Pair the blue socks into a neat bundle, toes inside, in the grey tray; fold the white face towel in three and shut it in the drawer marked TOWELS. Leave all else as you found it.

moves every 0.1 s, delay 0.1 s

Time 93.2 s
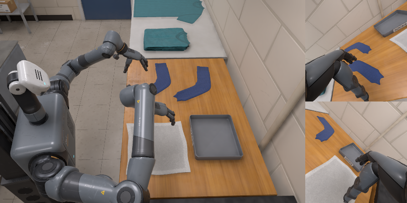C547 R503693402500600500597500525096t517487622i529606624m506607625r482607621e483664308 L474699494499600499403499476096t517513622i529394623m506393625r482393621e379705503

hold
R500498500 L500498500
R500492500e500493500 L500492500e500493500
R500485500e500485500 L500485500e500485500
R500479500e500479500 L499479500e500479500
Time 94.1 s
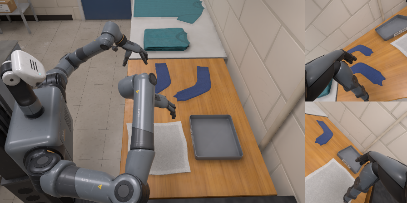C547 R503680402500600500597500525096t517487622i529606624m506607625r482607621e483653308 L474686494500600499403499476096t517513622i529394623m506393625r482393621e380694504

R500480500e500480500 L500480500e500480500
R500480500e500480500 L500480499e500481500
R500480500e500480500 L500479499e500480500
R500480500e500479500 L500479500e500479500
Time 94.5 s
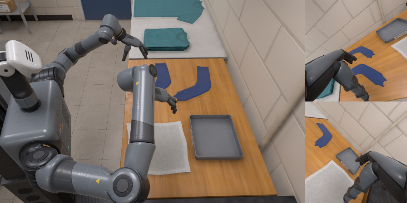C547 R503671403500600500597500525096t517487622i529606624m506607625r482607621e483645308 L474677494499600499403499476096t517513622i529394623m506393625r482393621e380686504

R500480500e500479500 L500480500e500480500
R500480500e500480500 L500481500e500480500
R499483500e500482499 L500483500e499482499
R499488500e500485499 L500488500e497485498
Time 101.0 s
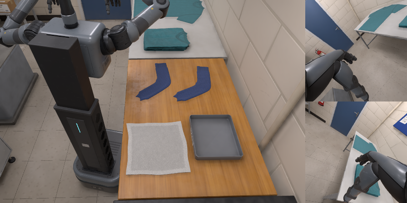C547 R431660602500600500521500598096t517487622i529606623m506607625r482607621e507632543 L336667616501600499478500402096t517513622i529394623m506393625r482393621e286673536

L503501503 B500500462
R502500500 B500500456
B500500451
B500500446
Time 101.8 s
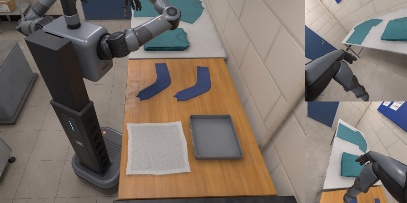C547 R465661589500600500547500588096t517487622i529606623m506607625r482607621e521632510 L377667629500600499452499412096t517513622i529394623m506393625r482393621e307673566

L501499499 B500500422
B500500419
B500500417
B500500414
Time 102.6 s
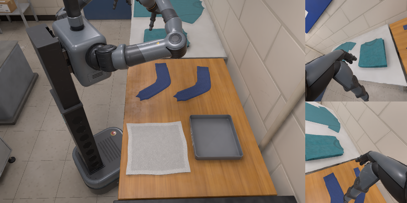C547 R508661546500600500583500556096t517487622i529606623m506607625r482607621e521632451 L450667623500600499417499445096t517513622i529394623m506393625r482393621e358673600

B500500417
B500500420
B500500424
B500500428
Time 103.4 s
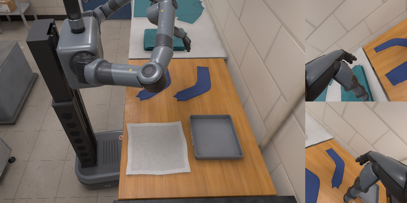C547 R526661492500600500599500514096t517487622i529606623m506607625r482607621e496632401 L508667587499600499401499487096t517513622i529394623m506393625r482393621e415673607

B500500455
B500500461
B500500468
R500499501 L499500501 B500500475
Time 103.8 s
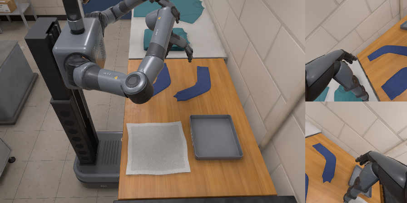C547 R527661475500600500600500500096t517487622i529606623m506607625r482607621e484632388 L521667571499600499400499501096t517513622i529394623m506393625r482393621e432673603

B500500483
R500500502 L499500501 B500500491
hold
hold
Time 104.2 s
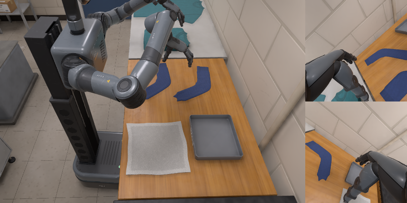C547 R526661468500600500600500494096t517487622i529606623m506607625r482607621e479632384 L526667564499600500400499507096t517513622i529394623m506393625r482393621e439673601

hold
hold
hold
hold
R500501501501500500500
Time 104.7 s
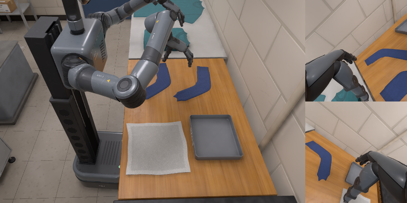C547 R526661468500600500600500494096t517487622i529606623m506607625r482607621e479632384 L526667564499600499400499507096t517513622i529394623m506393625r482393621e439673601

R499502504503501501500
R498504508506502502500
R498506511508503503500e502504502
R498507514511504505500e501504500
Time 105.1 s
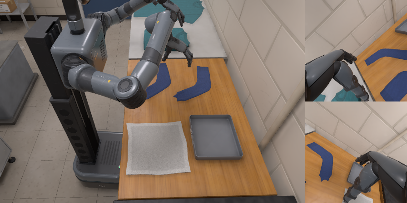C547 R526662470499600505600501493096t517487622i529606623m506607625r482607621e479633384 L526667564499600499400499507096t517513622i529394623m506393625r482393621e439673601

R497508517514505506500e502508501
R495509520516506507500e502511500
R494509524518508509500e503510502
R494508526521510511500e503513502
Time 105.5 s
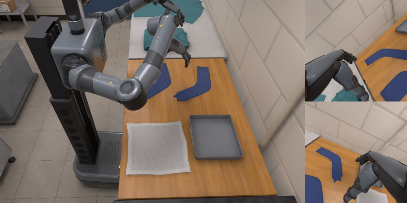C547 R524665478491597524598512487096t517487622i529606623m506607625r482607621e480636385 L526667564499600499400499507096t517513622i529394623m506393625r482393621e439673601

R494507529523512513500e503514502
R493506530525513515500e502516501
R492504531526515518500e502516502
R493502531528517521500e502518501
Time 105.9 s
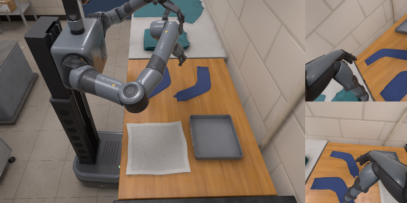C547 R521668492481580556591536479096t517487622i529606623m506607625r482607621e482642386 L526667564499600499400499507096t517513622i529394623m506393625r482393621e439673601

R495499531529519525500e502521504
R497497530529521528500e502523505
R499495528529523532500e501523505
R502494525530524536500e499525503
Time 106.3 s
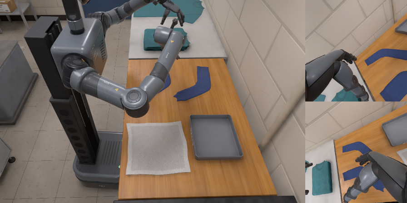C547 R519666508481536591559579482096t517487622i529606623m506607625r482607621e483653388 L526667564499600499400499507096t517513622i529394623m506393625r482393621e439673601

R507493522530525539500e498525503
R511493518530526543500e497526503
R515493514530526547500e496527504
R519496510531525551500e494530505
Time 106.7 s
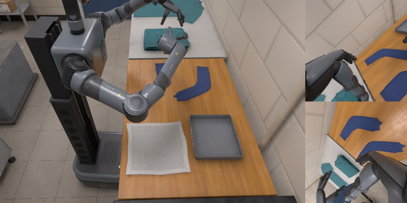C547 R522661517506493600508600507096t517487622i529606623m506607625r482607621e482661390 L526667564499600499400499507096t517513622i529394623m506393625r482393621e439673601

R522497507534525555500e492534506
R522496502538524553500e487539505
R518490494539521539500e482542503
R511483484535520519500e477541500
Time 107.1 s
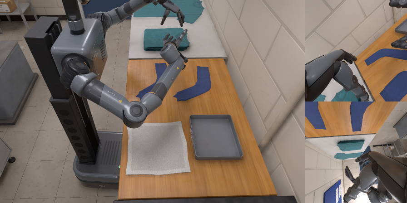C547 R533658519556472578450563559096t517487622i529606623m506607625r482607621e479675392 L526667564499600499400499507096t517513622i529394623m506393625r482393621e439673601

R507481473529523505500e472541499
R506484462521527498500e469540499
R506494454513530499500e466538500
R509507450508531506500e467535503
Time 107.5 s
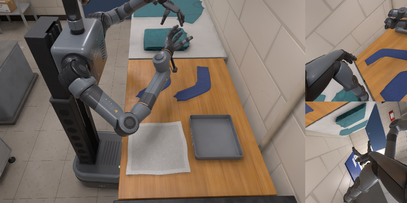C547 R539651504584456532473519595096t517487622i529606623m506607625r482607621e465695392 L526667564499600499400499507096t517513622i529394623m506393625r482393621e439673601

R515523451508530517500e472530508
R522541460515527531500e482523515
R528553474525523541500e495515522
R526556489532520542500e506508526
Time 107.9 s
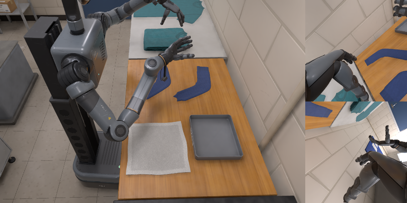C547 R546662485598480494507503600096t517487622i529606623m506607625r482607621e457703394 L526667564499600499400499507096t517513622i529394623m506393625r482393621e439673601

R520552500534519537500e511502525
R514545505533520533500e513499524
R509541506532521530500e513498524
R504538507530523527500e511498523
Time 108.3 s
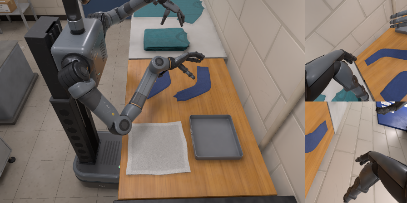C547 R555687483586544473543470585096t517487622i529606623m506607625r482607621e461705405 L526667564499600499400499507096t517513622i529394623m506393625r482393621e439673601

R500536508527524525500e510497522
R497532509525524522500e509496521
R495529509522525519500e508496520
R493526509520525517500e507496519
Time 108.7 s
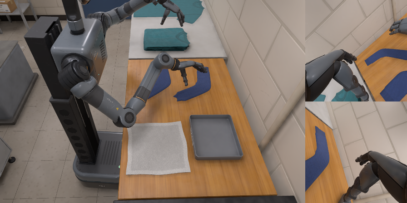C547 R555704486552582475580465549096t517487622i529606623m506607625r482607621e465704414 L526667564499600499400499507096t517513622i529394623m506393625r482393621e439673601

R492522508518525515500e507496518
R491519507515525513500e506495517
R491517507513524511500e505495517
R491514506511522509500e504496515
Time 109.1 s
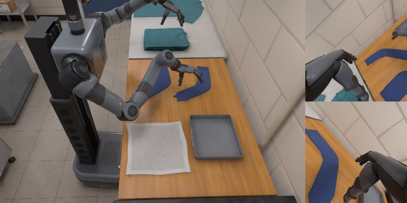C547 R550715490523596485597478508096t517487622i529606623m506607625r482607621e468702423 L526667564499600499400499507096t517513622i529394623m506393625r482393621e439673601

R490512505509521508500e503496514
R491510504507520507500e503496513
R492508504505517505500e503496512
R492507503504515504500e502497510
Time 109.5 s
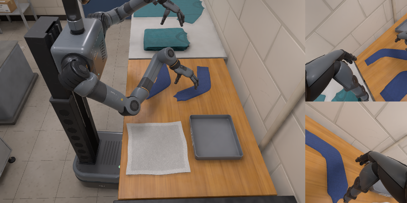C547 R546721493508600495596491474096t517487622i529606623m506607625r482607621e469700429 L526667564499600499400499507096t517513622i529394623m506393625r482393621e439673601

R493505502503514503500e502497508
R494504502502512503500e502497508
R495503501501509502500e501498506
R496502501501507501500e500498504
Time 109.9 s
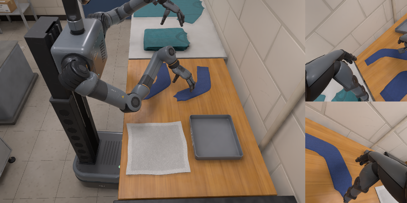C547 R543724494502600499589498454096t517487622i529606623m506607625r482607621e470699433 L526667564499600499400499507096t517513622i529394623m506393625r482393621e439673601

R497502501501505501500e500499503
hold
hold
hold
